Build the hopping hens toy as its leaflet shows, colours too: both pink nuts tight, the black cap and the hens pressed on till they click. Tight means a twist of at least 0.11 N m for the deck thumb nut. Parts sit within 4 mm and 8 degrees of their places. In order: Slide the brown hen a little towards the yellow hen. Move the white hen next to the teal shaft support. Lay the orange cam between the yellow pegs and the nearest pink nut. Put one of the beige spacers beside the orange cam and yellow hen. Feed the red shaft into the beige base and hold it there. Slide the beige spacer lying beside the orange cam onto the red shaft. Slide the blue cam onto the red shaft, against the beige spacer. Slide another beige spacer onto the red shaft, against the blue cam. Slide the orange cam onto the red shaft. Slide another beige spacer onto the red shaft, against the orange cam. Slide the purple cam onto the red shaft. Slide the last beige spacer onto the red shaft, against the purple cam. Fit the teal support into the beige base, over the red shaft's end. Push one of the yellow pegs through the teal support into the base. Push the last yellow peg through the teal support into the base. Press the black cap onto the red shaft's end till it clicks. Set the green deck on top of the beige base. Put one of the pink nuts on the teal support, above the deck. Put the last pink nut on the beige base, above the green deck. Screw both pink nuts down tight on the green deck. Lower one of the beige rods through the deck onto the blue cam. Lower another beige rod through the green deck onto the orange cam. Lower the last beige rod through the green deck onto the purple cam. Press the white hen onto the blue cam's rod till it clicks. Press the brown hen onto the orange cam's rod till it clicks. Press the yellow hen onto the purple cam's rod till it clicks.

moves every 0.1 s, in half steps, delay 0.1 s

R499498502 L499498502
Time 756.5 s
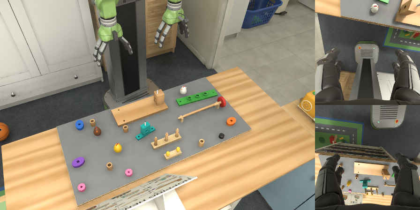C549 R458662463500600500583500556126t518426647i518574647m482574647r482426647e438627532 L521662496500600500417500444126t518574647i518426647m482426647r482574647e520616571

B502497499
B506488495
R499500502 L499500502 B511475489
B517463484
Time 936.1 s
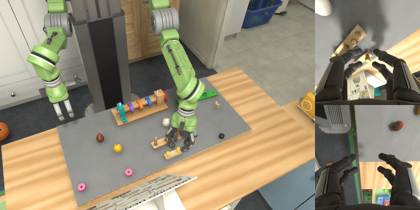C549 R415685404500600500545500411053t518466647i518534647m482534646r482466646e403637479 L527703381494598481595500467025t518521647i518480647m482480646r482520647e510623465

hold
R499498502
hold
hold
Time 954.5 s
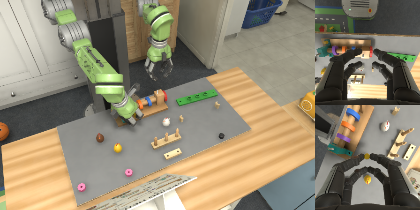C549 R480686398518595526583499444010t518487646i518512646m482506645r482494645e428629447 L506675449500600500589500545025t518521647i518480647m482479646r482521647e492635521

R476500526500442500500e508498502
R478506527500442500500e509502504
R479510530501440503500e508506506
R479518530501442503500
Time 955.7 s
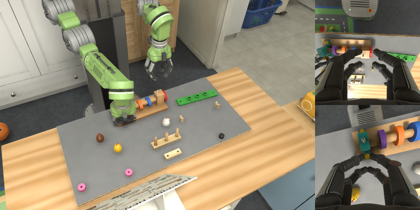C549 R471700409493595531597499525010t518487646i518512646m482506645r482494645e430636452 L506675449500600500589500545025t518521647i518480647m482479646r482521647e492635521

hold
hold
R499504502
R502508501
R502510501
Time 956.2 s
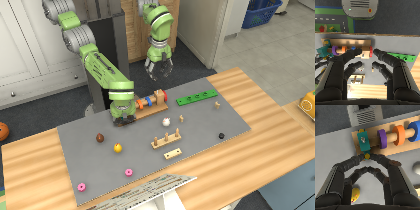C549 R471701409493595531597499525010t518487646i518512646m482506645r482494645e430636452 L506675449500600500589500545025t518521647i518480647m482479646r482521647e492635521

R502508501
R499508502
R497506501
R497508501
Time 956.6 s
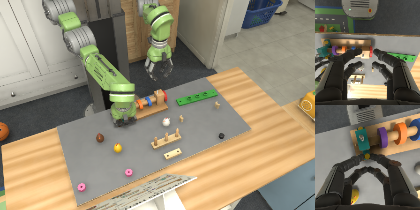C549 R471703409493595531597499525010t518487646i518512646m482506645r482494645e430637452 L506675449500600500589500545025t518521647i518480647m482479646r482521647e492635521

R497506501
R499506502
R499508502
R499510502
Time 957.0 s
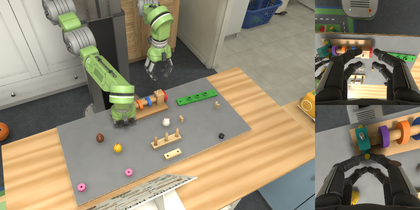C549 R471704409493595531597499525010t518487646i518512646m482506645r482494645e430638452 L506675449500600500589500545025t518521647i518480647m482479646r482521647e492635521

R499510502
R499506502
hold
Rt500507497i500492497
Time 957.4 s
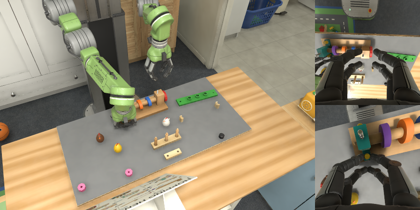C549 R471706409493595531597499525010t518487646i518512646m482506645r482494645e430639451 L506675449500600500589500545025t518521647i518480647m482479646r482521647e492635521

hold
hold
hold
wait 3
Rt500503499i500496499m500496499r500504499
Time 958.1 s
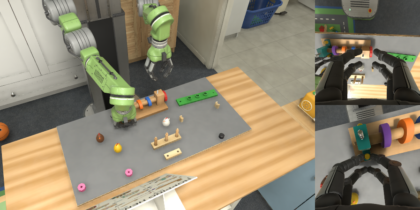C549 R471706409493595531597499525010t518487646i518512646m482506645r482494645e430639452 L506675449500600500589500545025t518521647i518480647m482479646r482521647e492635521

Rt500499500i500499500m500499500r500501500
Ri500501500m500501500r500499500
Rt500498500i500502500m500502500r500498500
Rt500498500i500502500
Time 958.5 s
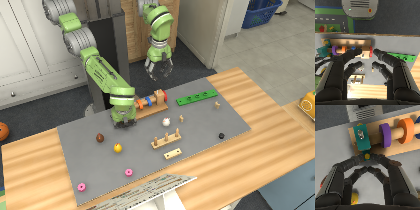C549 R471706409493595531597499525012t518485646i518513647m482507646r482493646e430639452 L506675449500600500589500545025t518521647i518480647m482479646r482521647e492635521

Rt500497500i500503500m500503500r500497500
Rt500494500i500506500m500511500r500489500
Rt500496500i500505500
Rm500509501r500491501
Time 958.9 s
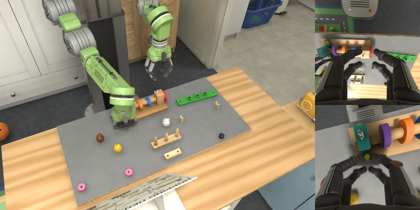C549 R471706409493595531597499525019t518482646i518517647m482511646r482489646e430639452 L506675449500600500589500545025t518521647i518480647m482479646r482521647e492635521

hold
hold
hold
R499480502m500501500r500499500
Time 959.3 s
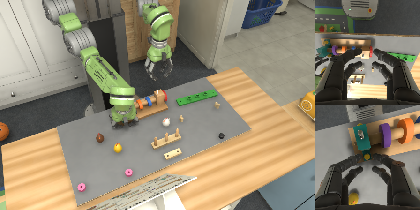C549 R471706409493595531597499525025t518480646i518520647m482519647r482480647e430639452 L506675449500600500589500545025t518521647i518480647m482479646r482521647e492635521

R499460502
R499444502
R499440502
R499450502
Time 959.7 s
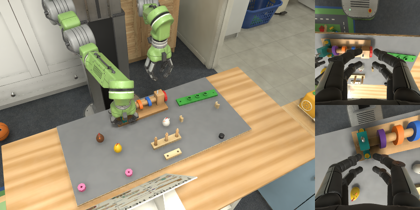C549 R471698409493595530597499525025t518479646i518520647m482520647r482480647e430636452 L506675449500600500589500545025t518521647i518480647m482479646r482521647e492635521

R499464502
R499480502
R500490500
R499496502
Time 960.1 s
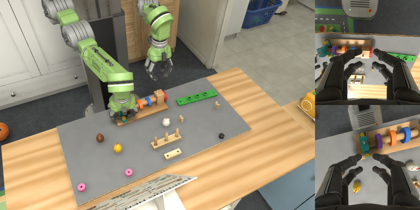C549 R471692409493595530597499525025t518479646i518520647m482520647r482480647e430631452 L506675449500600500589500545025t518521647i518480647m482479646r482521647e492635521

hold
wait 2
R499494502e504490497 L498496504e501502498
R499486502e503480499 L499486502e501492498
R499478502e503474499 L499476502e502480496
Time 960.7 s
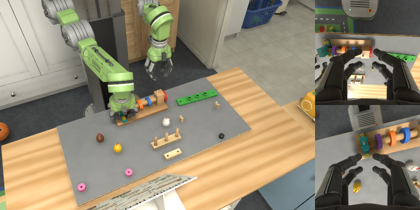C549 R471691409493595531597499525025t518479646i518520647m482520647r482480647e430630452 L506675449500600500589500545025t518521647i518480647m482479646r482521647e492635521

R499478502e503480499 L499478502e501478498
hold
hold
L499498502
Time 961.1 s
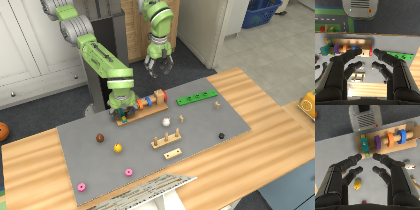C549 R471687409493595531597499525025t518479646i518520647m482520647r482480647e430626452 L506671449500600500589500545025t518521647i518480647m482479646r482521647e492632521

hold
hold
L508504493502484501500t500504500i500496500m500496500r500504500
L520510481505468503500i500495500
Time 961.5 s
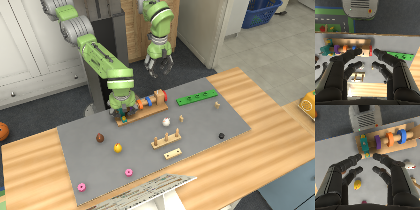C549 R471688409493595531597499525025t518479646i518520647m482520647r482480647e430627452 L506671449500600500589500545025t518521647i518480647m482479646r482521647e492632521

L530514470507454503500i500496500
L535516464506446505500
L539518461505442507500
L539520461505440507500
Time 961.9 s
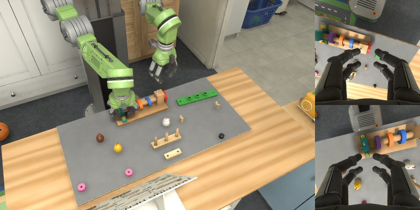C549 R471688409493595531597499525025t518479646i518520647m482520647r482480647e430627452 L511674443496600504572500569033t518525647i518475647m482476647r482524647e495629513

L541520462504440506500
L541518462503440508500
Re502498496 L542518463500440509500e533498458
L543518461500440509500
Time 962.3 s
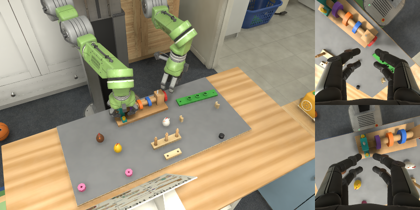C549 R471688409493595531597499525025t518479646i518520647m482520647r482480647e430627452 L520678435488599506537499593034t518525647i518475647m482475647r482524647e501626503

L545520462500440509500
L546518460498440508500
L547520463496438509500
L547520463496440509500
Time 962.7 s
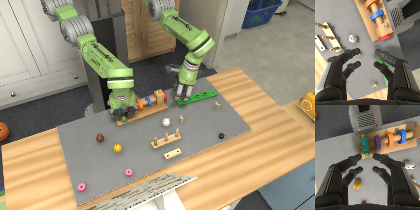C549 R471688409493595531597499525025t518479646i518520647m482520647r482480647e430626452 L529683426480598500495499600034t518525647i518475647m482475647r482524647e508625496

L549520463496440509500
L549518463494440508500
L549520463492438507500
L548520465490438506500
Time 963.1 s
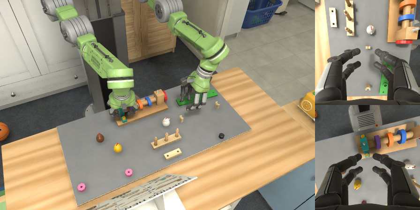C549 R471688409493595531597499525025t518479646i518520647m482520647r482480647e430626452 L539687418475596489453498588034t518525647i518475647m482475647r482524647e515624492

L548520465491440505500
L550520466491440505500
L549520468489440504500
L549520468489440504500
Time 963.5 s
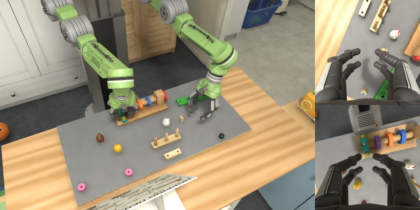C549 R471688409493595531597499525025t518479646i518520647m482520647r482480647e430626452 L549691409478594474421498561034t518525647i518475647m482475647r482524647e520624490

L549520468488440501500
L549520468488438501500
L548520470487438498500
L547520472487440498500
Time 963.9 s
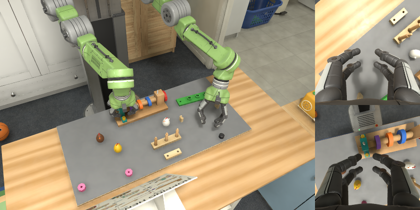C549 R471688409493595531597499525025t518479646i518520647m482520647r482480647e430626452 L560696402490591461402498522034t518525647i518475647m482475647r482524647e522626489

L544524472488442497500
L542524473488444497500
L530526479491456496500
L518522486493470497500
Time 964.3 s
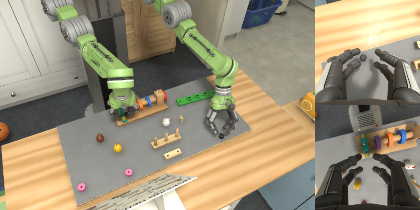C549 R471688409493595531597499525025t518479646i518520647m482520647r482480647e430626452 L571701396508588454402499480034t518525647i518475647m482475647r482524647e523627487

L510514494
L503506499499494497500
hold
hold
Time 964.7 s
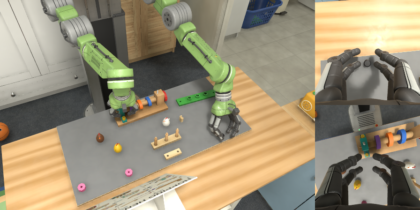C549 R471688409493595531597499525025t518479646i518520647m482520647r482480647e430626452 L574704393516587453406499467034t518525647i518475647m482475647r482524647e523628485

hold
hold
L496510503
L496522503
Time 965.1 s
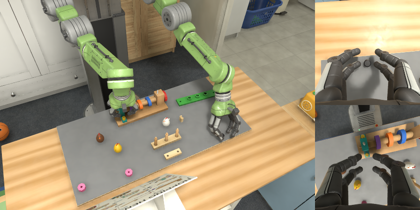C549 R471688409493595531597499525025t518479646i518520647m482520647r482480647e430626452 L574705393516587453406500467034t518525647i518475647m482475647r482524647e523628485

L496522503
L497512501498500499500
L497504501
L496502503
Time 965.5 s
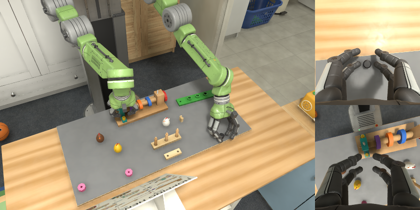C549 R471688409493595531597499525025t518479646i518520647m482520647r482480647e430626452 L574709393516587453406500467034t518525647i518475647m482475646r482524647e523628484

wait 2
Lr500501500
L498502504
Lt500497500i500503500m500502500r500498500
Lt500495500i500505500m500504500r500496500
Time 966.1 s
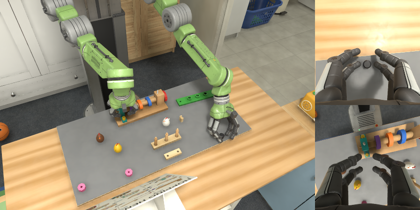C549 R471688409493595531597499525025t518479646i518520647m482520647r482480647e430626452 L574709393517586452406500467034t518525647i518475647m482475646r482525646e523629484

Lt500495500i500505500
Lt500495500i500505500m500505500r500495500
Lt500495500i500505500m500505500r500495500
Lt500495500i500505500m500505500r500495500
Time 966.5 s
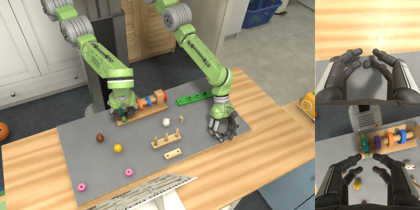C549 R471688409493595531597499525025t518479646i518520647m482520647r482480647e430626452 L574709393517586453406500467021t518518647i518481647m482477647r482521647e523629484

Lt500495500i500505500m500505500r500495500
Lt500495500i500505500m500506500r500495500
Lt500495500i500505500r500495500
Lt500495500i500505500m500507499r500495500
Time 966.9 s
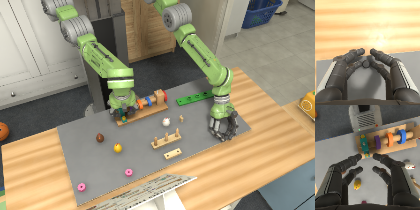C549 R471688409493595531597499525025t518479646i518520647m482520647r482480647e430626452 L574709394517586453406500467009t518512647i518487647m482479647r482515647e523629484

Lt500495500i500505500m500502499r500499500
Lt500495500i500506500
Lt500496500i500506500
Lt500498499i500504498m500507498r500494498
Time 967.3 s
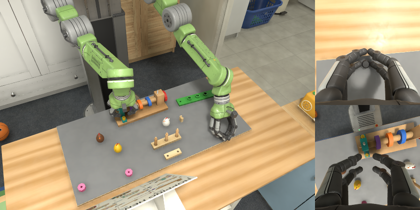C549 R471688409493595531597499525025t518479646i518520647m482520647r482480647e430626452 L574709393517586453406500467000t518506647i518492647m482478647r482514647e523629484

Lt500498498i500504497m500508498r500493498
hold
Lm500508498
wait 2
L477492507
L455482514500498500500
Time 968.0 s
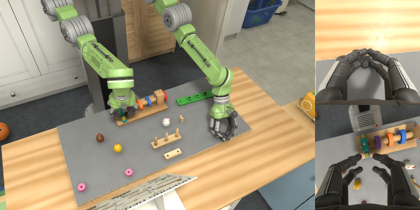C549 R471688409493595531597499525025t518479646i518520647m482520647r482480647e430626452 L574709393517586453406500467000t518506646i518493646m482478647r482512647e523629484

L432478521e449528542
L418480527500496500500e444534548
L408486529
L408492529500498500500
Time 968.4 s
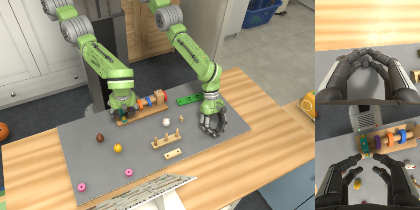C549 R471688409493595531597499525025t518479646i518520647m482520647r482480647e430626452 L562705397518587453406500465000t518506646i518493646m482479647r482513647e513634493

L415498525500498500500
L423502521
L443508517500498500500
L464512511
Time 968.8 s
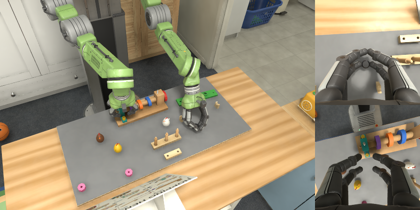C549 R471688409493595531597499525025t518479646i518520647m482520647r482480647e430626452 L544705403519586453407500464000t518506646i518493646m482479647r482513647e503639502

L481508507
L492504503
L496500503
hold
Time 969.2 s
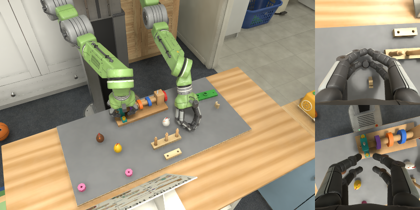C549 R471688409493595531597499525025t518479646i518520647m482520647r482480647e430626452 L540707404519586453407501463000t518506646i518493646m482479647r482513647e501640505

hold
hold
L500504500
L500510500
L502508501498500499500
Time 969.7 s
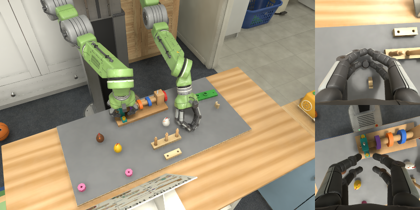C549 R471688409493595531597499525025t518479646i518520647m482520647r482480647e430626452 L540708404519586453407501463000t518506646i518493646m482479647r482513647e501640505

hold
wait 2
Lt500500499i500502499m500506498r500496498
Lt500507500i500494500m500502499r500502499
Lt500515501i500485501m500498500r500509500
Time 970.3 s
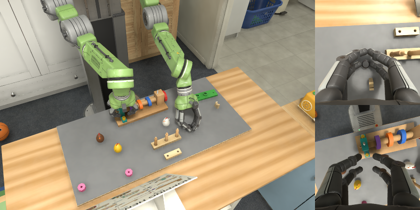C549 R471688409493595531597499525025t518479646i518520647m482520647r482480647e430626452 L540708404519586453407501463000t518506646i518493646m482479647r482513647e501640505

Lt500517501i500483501m500496500r500511500
Lr500510500
Lr500505500
hold
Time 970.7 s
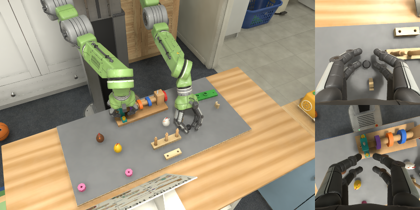C549 R471688409493595531597499525025t518479646i518520647m482520647r482480647e430626452 L540708404519586453407501463030t518523647i518478647m482476647r482523647e501640505

hold
hold
hold
R506492501496498500500t500495500i500505500m500505500r500495500 L499482502
R519486502487498498500 L500460504503500499500
